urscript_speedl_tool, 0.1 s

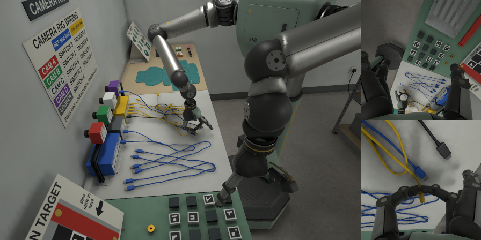R 33 753 857, 10 99 -6, 96 -7 29, 0, tips 0 -11 129, 23 89 139, 0 6 131, -23 90 139. L 136 457 300, -1 100 0, -92 -1 -40, 126, tips 0 76 145, 23 -102 129, 0 -74 147, -23 -102 129. Base. Camera 791, -3 62 78, 100 5 0

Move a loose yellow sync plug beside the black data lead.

speedl(in_tool([-0.011, 0.039, 0.065, -0.02, 0.01, -0.14]), a=5) # right
rq_move(255) # right
set_thumb([0.000, 0.000, 0.000]) # right
set_index([0.000, 0.000, 0.000]) # right
set_middle([0.000, 0.000, 0.000]) # right
set_ring([0.000, 0.000, 0.000]) # right
speedl(in_tool([0.003, -0.002, 0.000, 0.00, 0.00, 0.00]), a=5) # left
rq_move(0) # left
set_thumb([0.000, 0.000, 0.000]) # left
set_index([0.000, 0.000, 0.000]) # left
set_middle([0.000, 0.000, 0.000]) # left
set_ring([0.000, 0.000, 0.000]) # left
set_base([0.000, 0.000, 0.00])
